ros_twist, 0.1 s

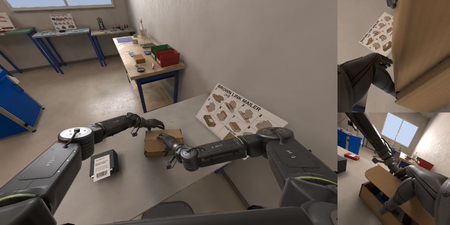R 407 12 143, 20 42 -88, 90 28 34, 81, tips 12 -11 103, 18 88 104, 4 90 105, -11 90 102, -23 88 86. L 572 45 48, 12 -30 -95, -5 95 -31, 81, tips 13 10 103, 18 -89 104, 3 -89 105, -10 -90 102, -24 -88 86. Base. Camera 134 -6 700, 67 -5 -74, -7 -100 0

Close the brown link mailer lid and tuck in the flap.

right_twist: {linear: {x: 0.000, y: 0.004, z: 0.000}, angular: {x: 0.00, y: 0.00, z: 0.00}}
right_gripper: {position: 0.081}
right_thumb: {thumb_x: 0.000, thumb_y: 0.000, thumb_z: 0.000}
right_index: {index_x: 0.000, index_y: 0.000, index_z: 0.000}
right_middle: {middle_x: 0.000, middle_y: 0.000, middle_z: 0.000}
right_ring: {ring_x: 0.000, ring_y: 0.000, ring_z: 0.000}
right_little: {little_x: 0.000, little_y: 0.000, little_z: 0.000}
left_twist: {linear: {x: 0.000, y: 0.000, z: 0.000}, angular: {x: 0.00, y: 0.00, z: 0.00}}
left_gripper: {position: 0.081}
left_thumb: {thumb_x: 0.000, thumb_y: 0.000, thumb_z: 0.000}
left_index: {index_x: 0.000, index_y: 0.000, index_z: 0.000}
left_middle: {middle_x: 0.000, middle_y: 0.000, middle_z: 0.000}
left_ring: {ring_x: 0.000, ring_y: 0.000, ring_z: 0.000}
left_little: {little_x: 0.000, little_y: 0.000, little_z: 0.000}
cmd_vel: {linear: {x: 0.000, y: 0.000}, angular: {z: 0.00}}
